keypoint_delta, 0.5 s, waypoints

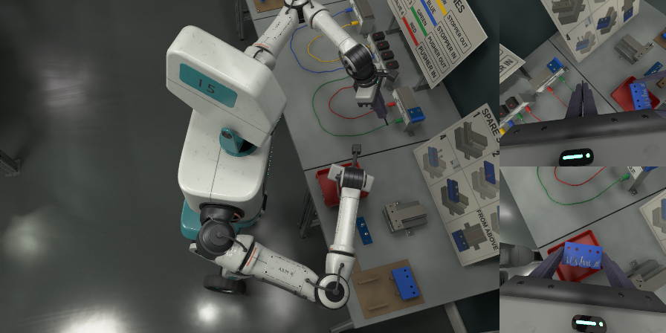R 287 1343 546, 15 90 40, 94 0 -35, 91. L 390 1231 717, 45 88 -17, -35 0 -94, 4. Base. Camera 1432, -2 92 40, 100 3 0

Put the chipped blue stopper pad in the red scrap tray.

R499516501508500497490500504 L500500500501500504498500496 B500500500
